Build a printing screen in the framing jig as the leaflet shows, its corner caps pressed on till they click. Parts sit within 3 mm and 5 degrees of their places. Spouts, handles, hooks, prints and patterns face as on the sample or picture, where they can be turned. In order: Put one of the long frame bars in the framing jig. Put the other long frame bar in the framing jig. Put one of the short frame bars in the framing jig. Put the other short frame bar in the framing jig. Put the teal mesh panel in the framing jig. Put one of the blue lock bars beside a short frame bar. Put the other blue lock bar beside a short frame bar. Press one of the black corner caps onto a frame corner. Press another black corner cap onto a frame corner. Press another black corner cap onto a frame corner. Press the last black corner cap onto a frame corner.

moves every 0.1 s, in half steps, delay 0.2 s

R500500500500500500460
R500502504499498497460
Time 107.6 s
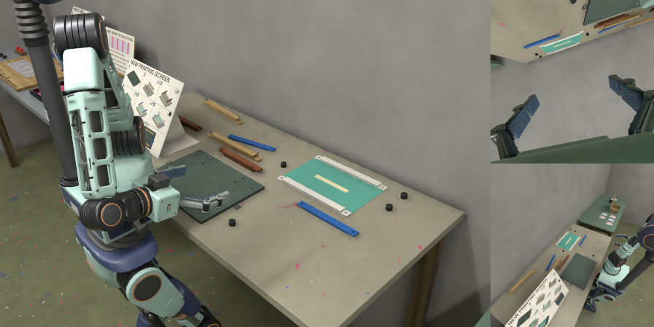C532 R473655477565524572427492568138e420565475

R500504513496494494460
R502506523495486488460
R503508533492482485460
R502512539489478481460
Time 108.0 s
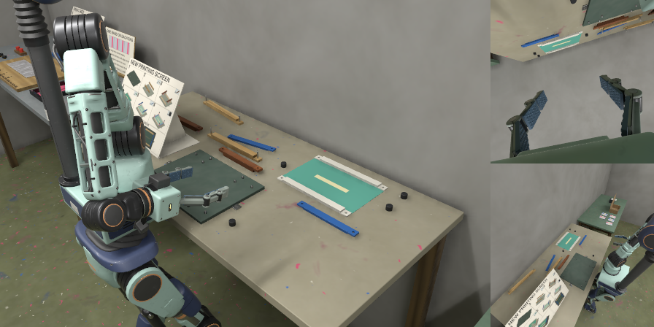C532 R473655480562523575423498564098e420565474

R501512546489474478467
R502512548490472477500
R502514548490474475500
R502514548490474475500
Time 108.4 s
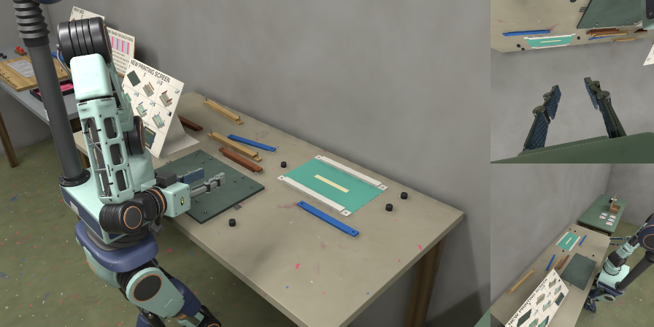C532 R474658489550520584414515548050e423567472

R501512550490474477500
R502512548491474478500
R500514547492474476500
R500514547490474475500
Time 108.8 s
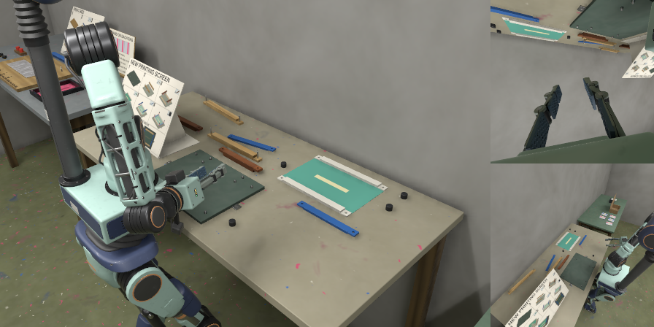C532 R475661500537518591411534529050e427569469

R502514548490474475500e513506496
R504514549490474477500e515506497
R502514548490474477500
R501514550490474475500
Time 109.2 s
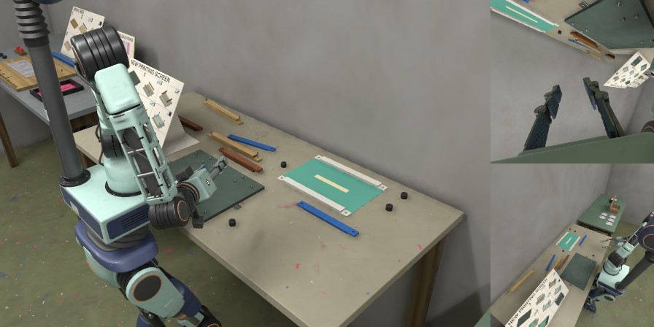C532 R475664511521520596415552508050e431571468

R501514550490474475500
R502514548492474476500
R502514548492474476500
R502514548492474476500
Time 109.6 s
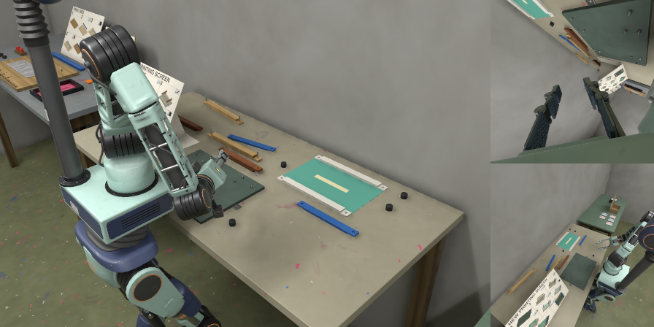C532 R476667522506523597427567488050e436572469

R501514550493474474500
R501514550495474475500
R502516548495474475500
R504516549495474475500
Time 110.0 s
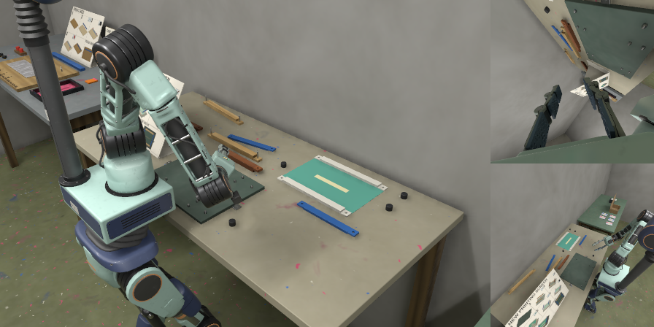C532 R476670533491528595445579471050e442572470

R503514551495472475500
R503514551497472476500
R503516551497474476500
R503516551499474475500e530510507
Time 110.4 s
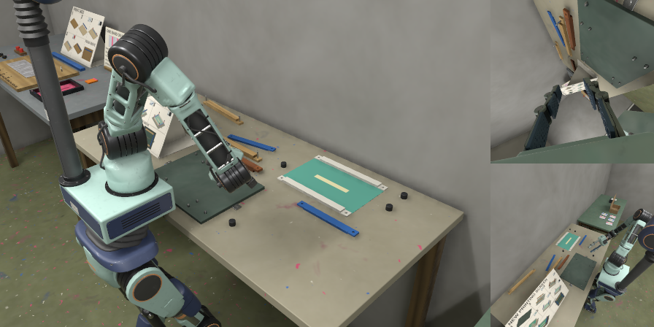C532 R477674544477535591468586459050e449574473

R503514551498474477500e532512507
R504514545498476479500e531510514
R502512539498478481500
R501506525502486487500
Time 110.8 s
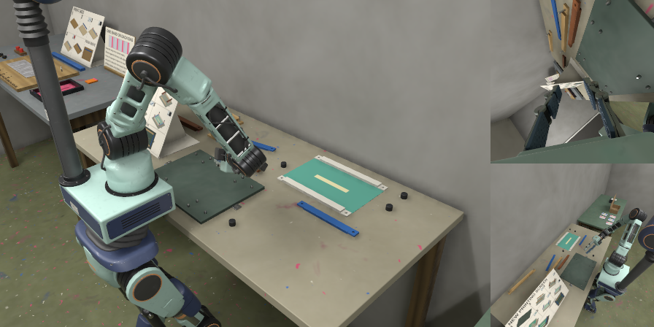C532 R478677555466541585492589454050e456576475

hold
R500500500
hold
hold
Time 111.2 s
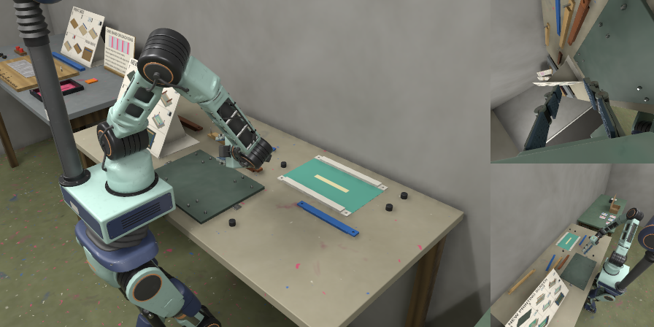C532 R478678558463542583500589455050e459577476

R501502507500496496500
R502506521498488490500
R503512538499480484500
R503514547502476479500
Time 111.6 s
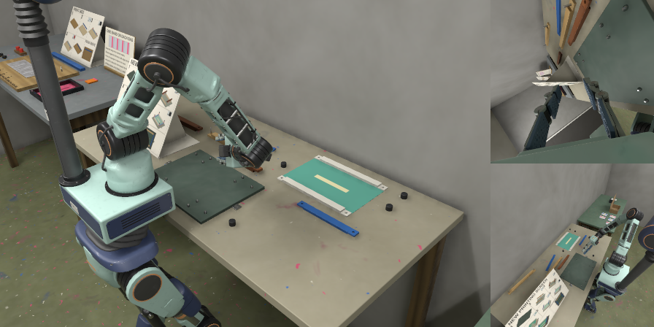C532 R478678560461544581505589454050e460577478

R503514551503472477500
R505516552503472477500
R504516554504472475500
R503516551504474475500
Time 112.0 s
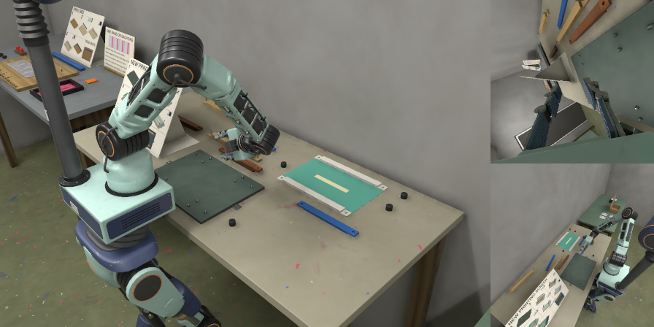C532 R479682571453550573529587459050e469580483

R503516551506472476500
R505516552506472476500
R506514550507474474500
R504514549508474475500
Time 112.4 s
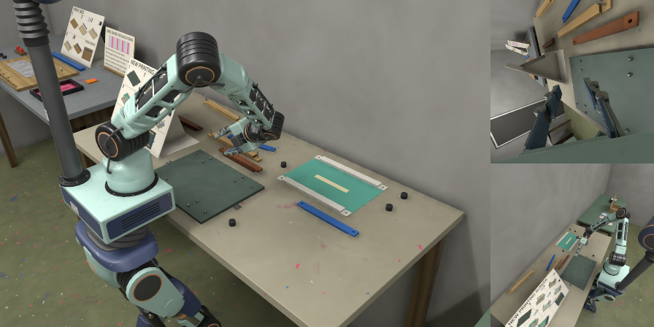C532 R480685583447556564551581471050e477583491

R504514549510474476500
R504514549510474476500
R504514549508476475500
R504514549510476476500
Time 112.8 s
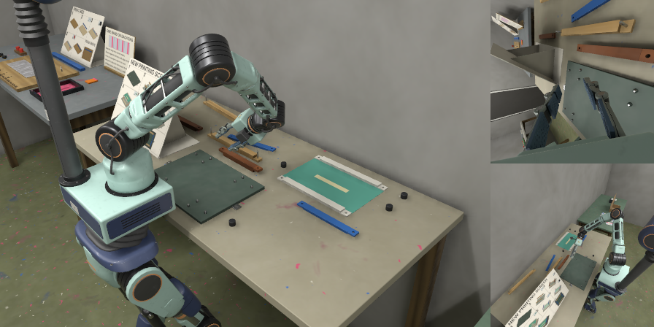C532 R481689594446562557570571489050e483587499

R505514547510474476500
R505514547511474474500
R504514549513476475500
R502514548512474477500
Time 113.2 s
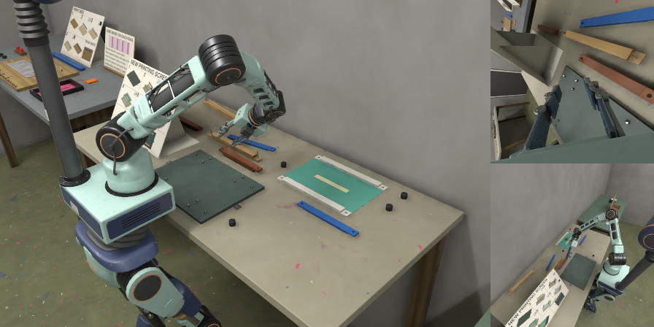C532 R482692604447568551582557509050e487589507

R507514548510474476500
R505516547510476476500
R503516547513476475500
R505516547513474475500
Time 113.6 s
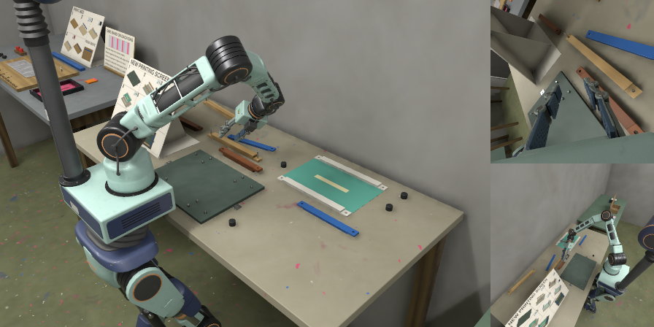C532 R483695615450573547587540530050e490593516

R504516549512474477500
R503518547512474477500
R504518545512476477500
R505518543511478479500
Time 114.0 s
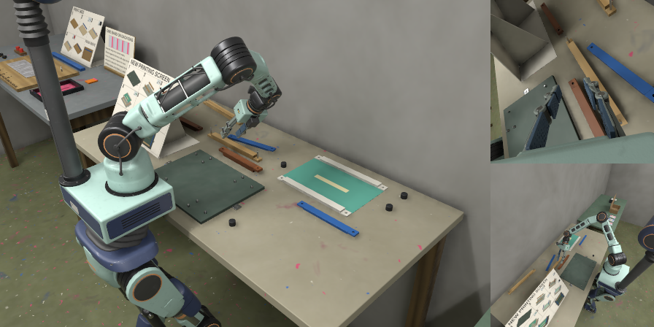C532 R484699625454577544584521550050e492596525

R504516536509480482500
R503514529510484485500
R502514523508488488500
R502516519505490489500
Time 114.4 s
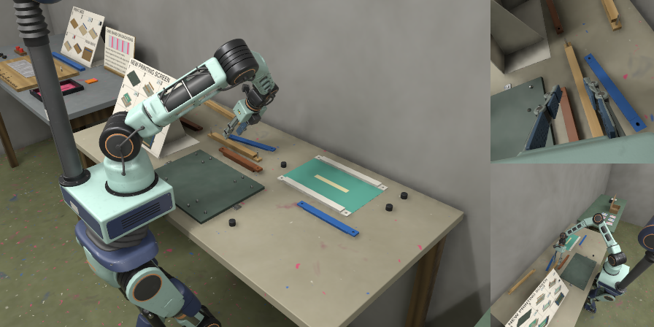C532 R484703633458580543577506564050e494600532

R500514513504494493500
hold
hold
hold
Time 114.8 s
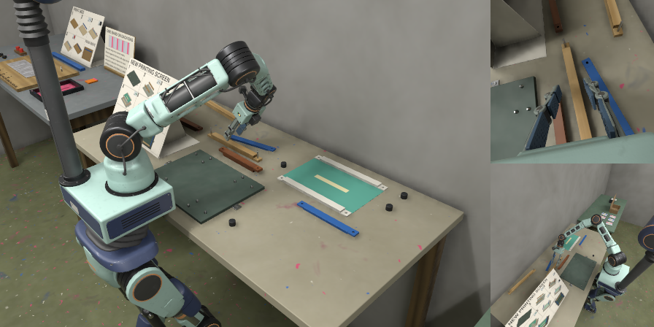C532 R484705636460581543574500568050e494601534

hold
R501514503
R501528507
R497536510
R494536508
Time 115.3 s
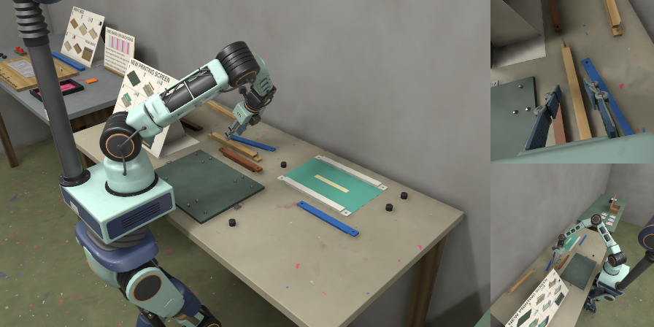C532 R485707637460581543574500567050e495603535

R495530506500500500500
R496522503
R499514502
R499510502
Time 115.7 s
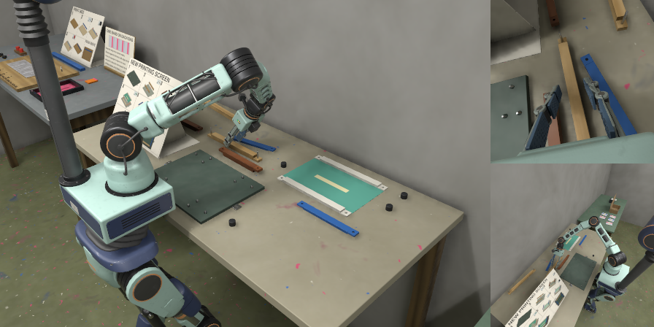C532 R484714638460581543574500568050e496608538

hold
hold
R501500498500500500460
R500500500500500500460
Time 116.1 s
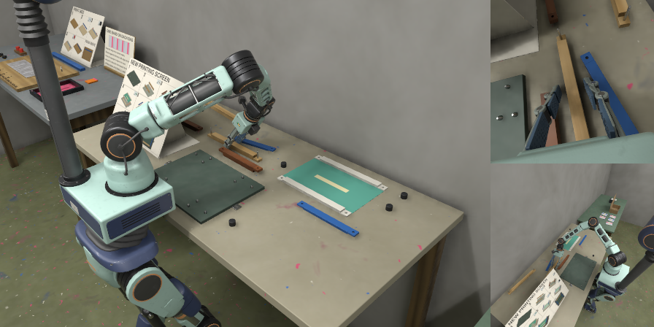C532 R483716639460581543574500568050e497608538

R500500500500500500460
R500500500500500500462
hold
hold
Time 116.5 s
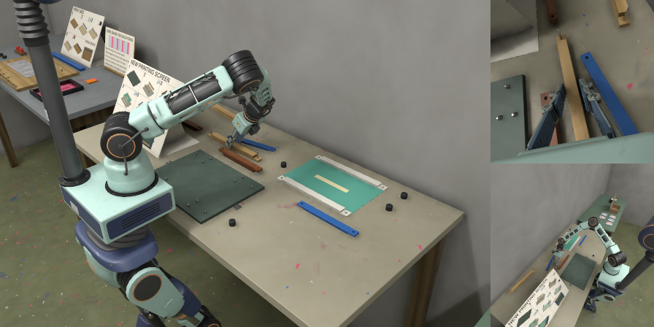C532 R483716639460581543574500568024e497608538

hold
hold
R500488500
R498474499
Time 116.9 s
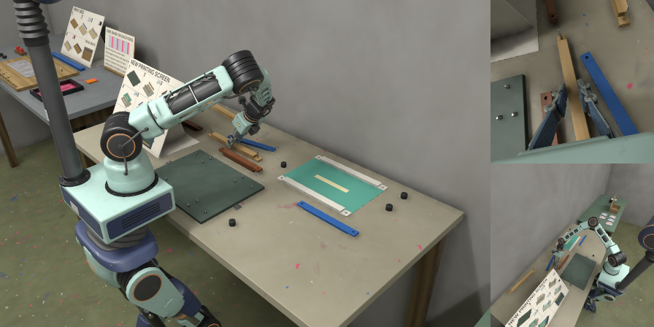C532 R483716638460581543574500568023e497608538

R497456492
R496446482
R491450452
R486464426
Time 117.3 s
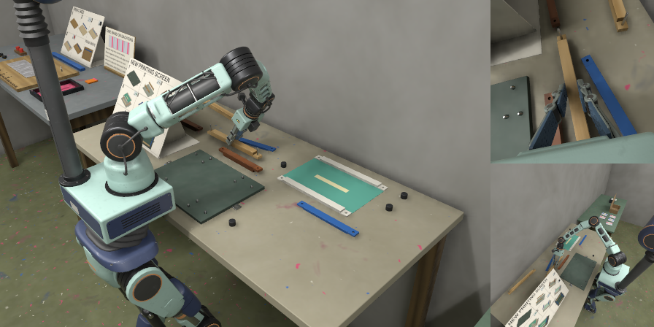C532 R483709637460581543574500568023e494602535

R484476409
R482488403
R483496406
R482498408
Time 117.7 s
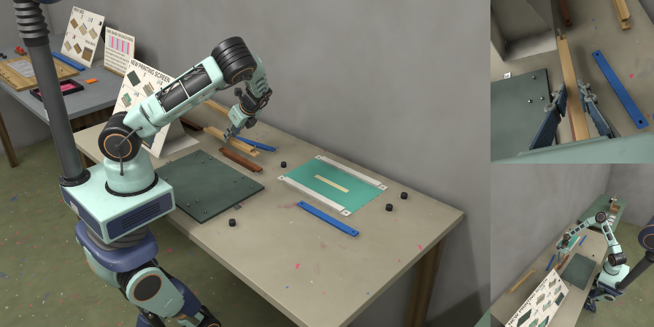C532 R480702621461581544574499567023e491593519

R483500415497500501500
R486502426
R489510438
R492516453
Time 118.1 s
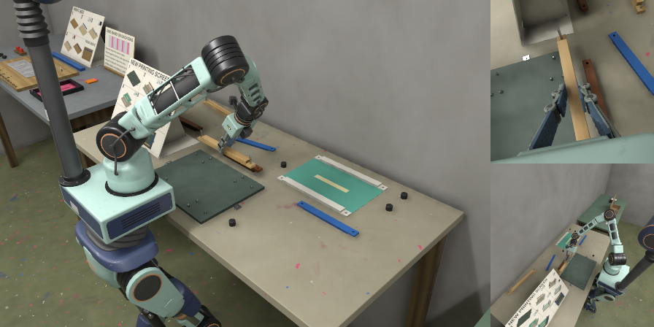C532 R476702602461581544574500567023e486589504

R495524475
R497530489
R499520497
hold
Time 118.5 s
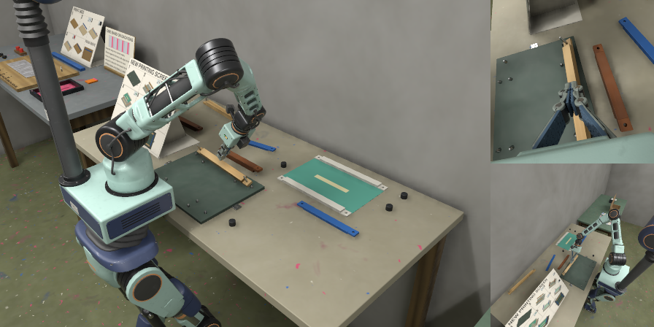C532 R475706593460581543574500567000e486591500

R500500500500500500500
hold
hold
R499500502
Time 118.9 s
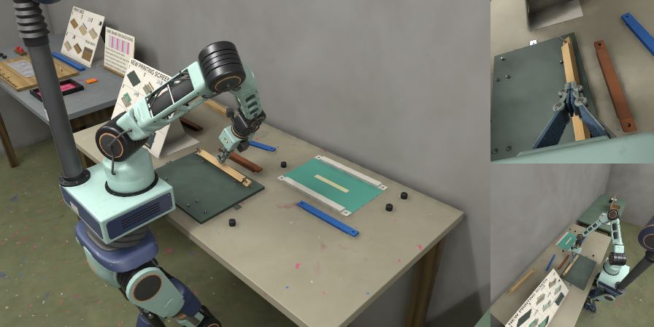C532 R475707593460581544574500567000e486591500

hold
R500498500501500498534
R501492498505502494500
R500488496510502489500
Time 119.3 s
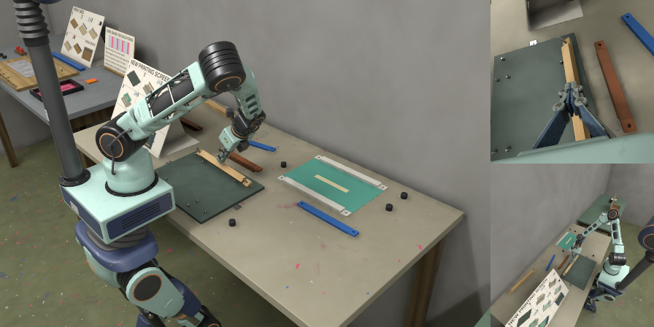C532 R475707593460581544574500567000e486591500

R497488492515502483500
R497488489518504478500
R497488487518504478500
R497490487519502481500
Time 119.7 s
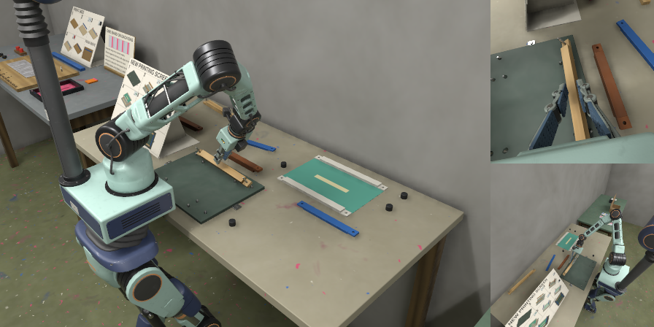C532 R474704592470580551575487565034e481588492

R499492488515502483500
R498492490514502487500
R497494492510502489500
R498494495506502492500
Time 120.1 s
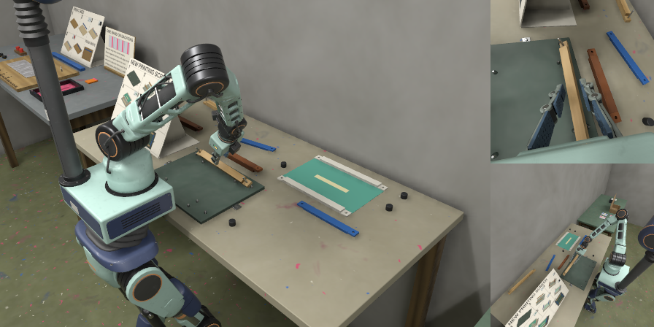C532 R474702589482577561573468561034e477588483

hold
R500500500
hold
hold
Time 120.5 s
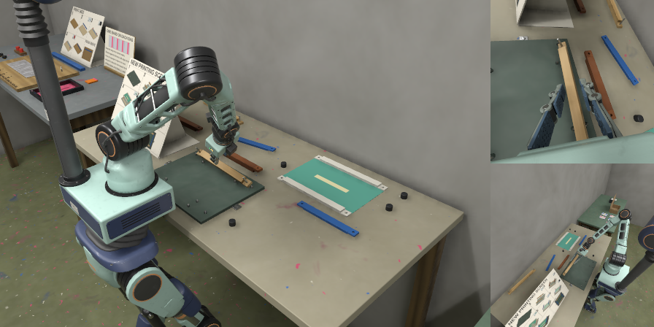C532 R474701589487575565572462559034e475587481

R499512506
R500526513501498503500
R500534518
R499532515
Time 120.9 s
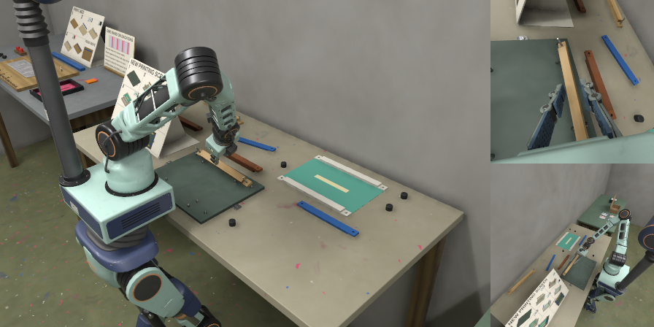C532 R473703589486575565572462559034e478590482

R497526510
R499520506
R501516503
R500510500
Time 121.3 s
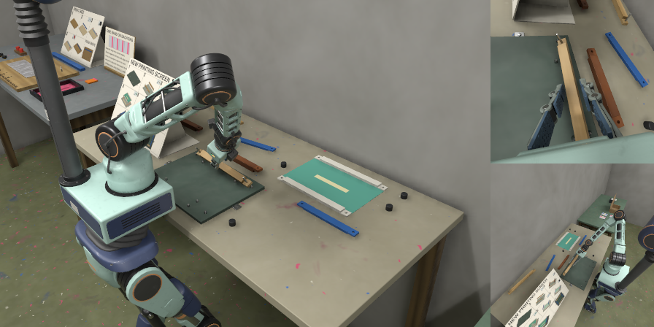C532 R473710592485575565572463559034e484594487

hold
hold
R500500500500500500466
hold
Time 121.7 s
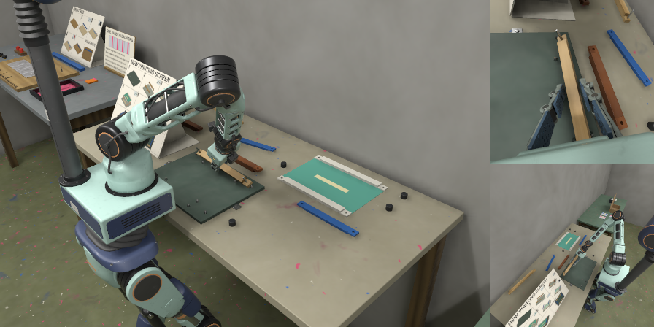C532 R473711592485575565572463559034e484594487

hold
hold
hold
hold
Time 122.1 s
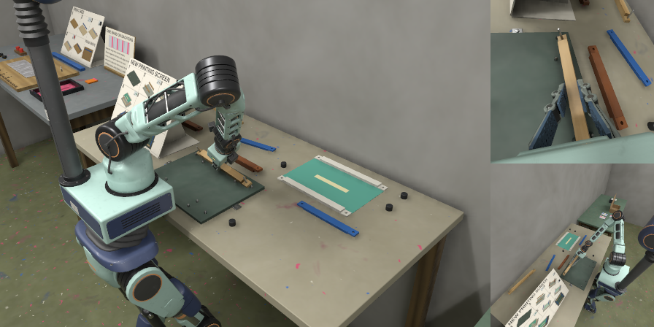C532 R473712592485575565572463559023e484595487

hold
R500494500
R500490500
R500486500
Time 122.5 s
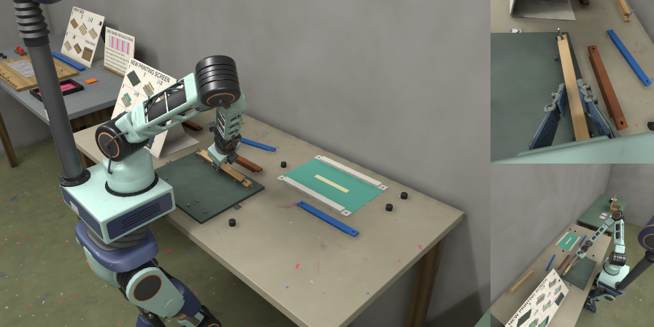C532 R473711592485575565572463559023e484594487

R500484500
R500482500
R498484499
R500490500
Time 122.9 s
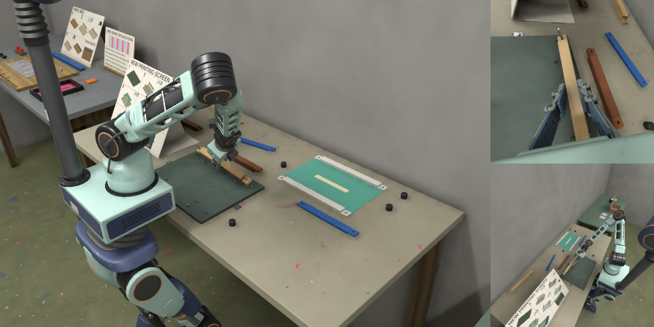C532 R473708592485575565572463559023e482592486

R500496500
hold
hold
R500500500496500503500
R502500501492498507500
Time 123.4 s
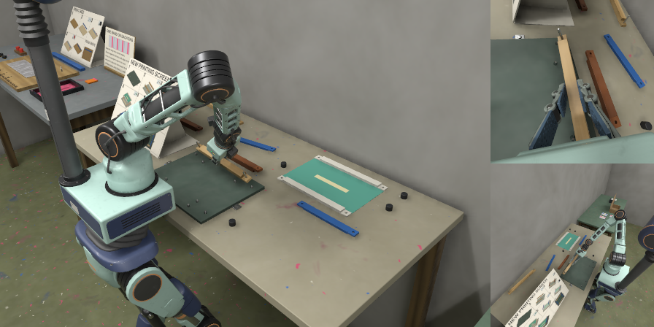C532 R473706592485575565572463559023e481591486

R504500502489498512500
R504502502487496516500
R503502504484496519500
R503502504480496521500
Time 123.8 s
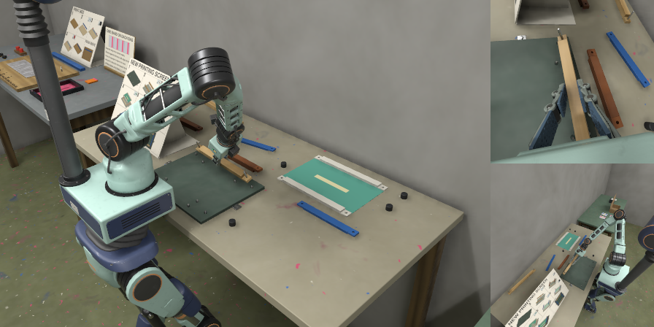C532 R474706592479577560573472562023e482591489

R502500501481496519500
R502500501486498515500
R502500501489500512500
R502500501493498510500
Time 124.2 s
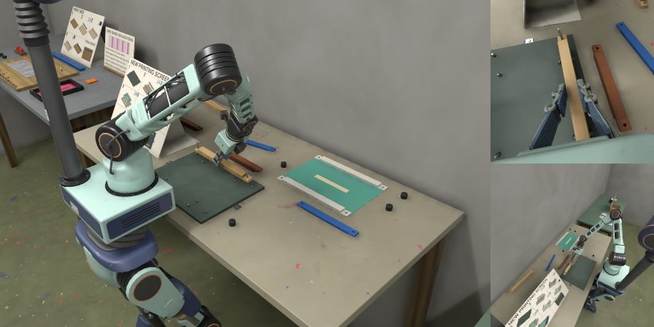C532 R474707593466581548574491567023e485591497

R502500501495498506500
R502500501495500504500
R502500501496500503500
hold
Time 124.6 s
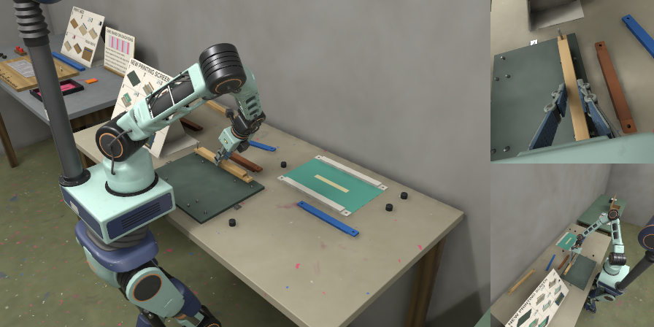C532 R474707593460581543573500568023e487592500

hold
hold
R500504500
R500508500499500502500
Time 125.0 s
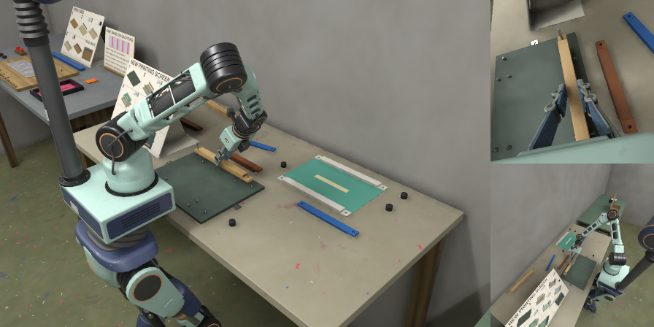C532 R475707593459581542573502568023e487592500

R500510500
R500510500
R500510500
R500510500
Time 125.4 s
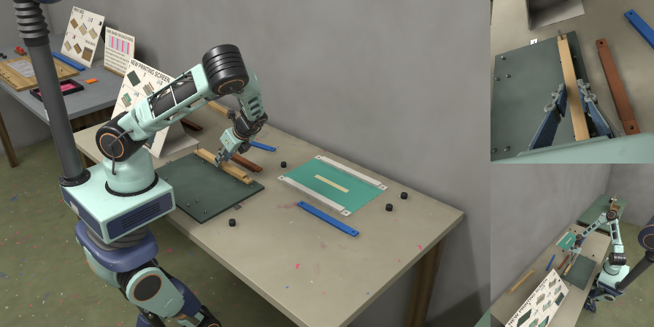C532 R474709593458581542573503568023e488593501

R502510501
R502510501
R500510500
R500510500
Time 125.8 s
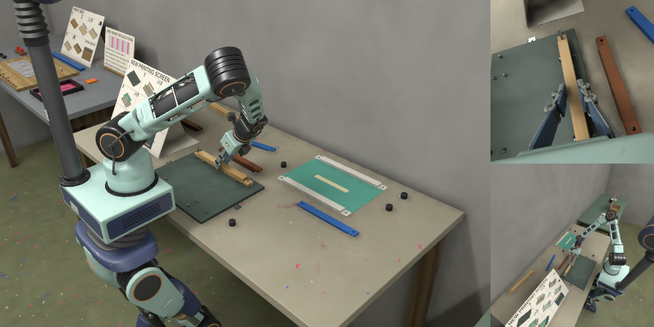C532 R475711593458581542573503568023e490595501

hold
hold
R500500500
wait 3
R500500500500500500523
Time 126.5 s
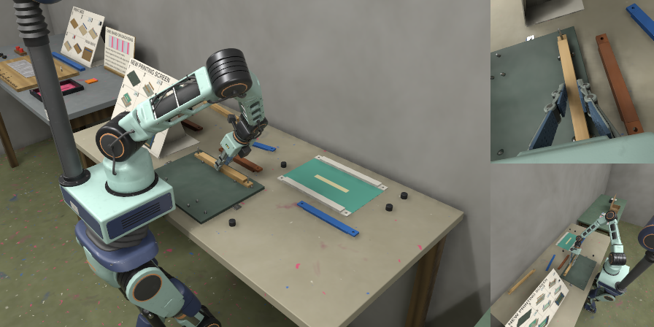C532 R475712593458580542573502568023e490596502

hold
hold
hold
hold
hold
